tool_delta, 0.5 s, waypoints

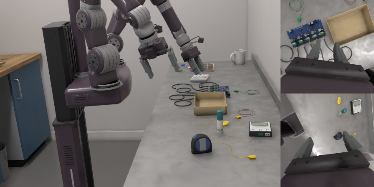R 59 326 1322, 33 93 18, 91 -26 -33, 94. L 269 465 1832, 41 87 -28, -64 6 -77, 42. Base. Camera 614, -2 29 96, 100 8 0

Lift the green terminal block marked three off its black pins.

R500500500500500500500 L471446535518502463491 B500500500
